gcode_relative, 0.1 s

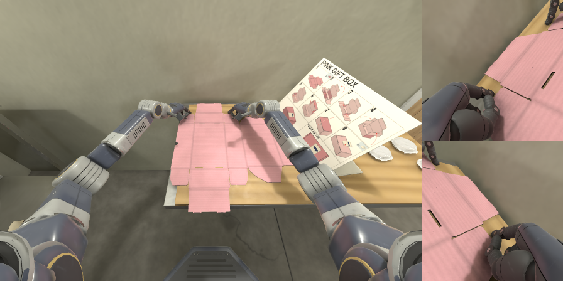R 728 -134 767, 20 9 -97, 88 42 22, 0, tips 33 78 94, 28 109 123, 6 41 64, -10 38 58, -22 37 54. L 725 148 768, 20 -9 -98, -89 40 -22, 0, tips 33 -78 94, 28 -109 123, 5 -40 64, -10 -38 59, -22 -38 55. Base. Head 0 49. Camera 112 0 1314, 66 0 -75, 0 -100 0

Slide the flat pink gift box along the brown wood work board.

T1 G91 G1 X-8.7 Y0.8 Z-0.4
T2 G91 G1 X-8.7 Y1.0 Z-0.1
T2 M100 (index) 0.1 -1.5 -0.8
